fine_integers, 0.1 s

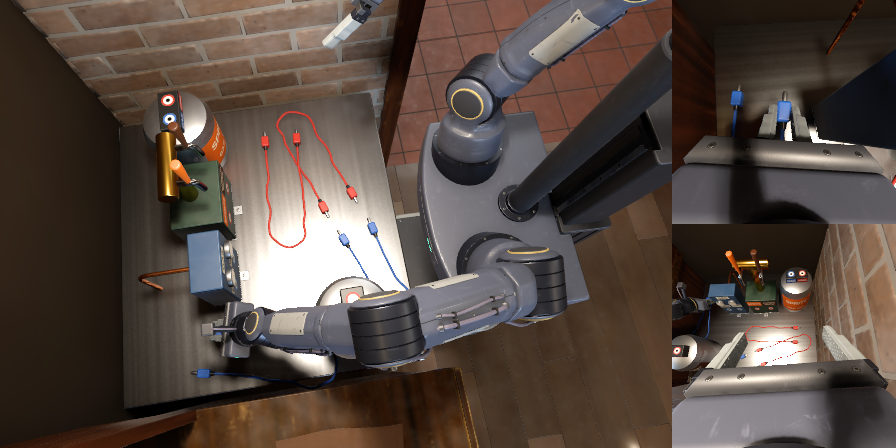R 370 -277 506, 67 6 -74, 9 -100 0, 110. L 682 185 86, 63 -12 -77, -17 -98 1, 19. Base. Camera 420 304 1142, -3 -30 -95, -99 13 -1
36966,-27684,50591,-28999,-1327,-11175,11000,68165,18548,8595,28833,-2465,10351,1868,0,0,0

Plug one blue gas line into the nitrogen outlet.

36961,-27689,50598,-28998,-1329,-11195,11000,63459,17164,11554,28896,-1055,9764,0,0,-5,0
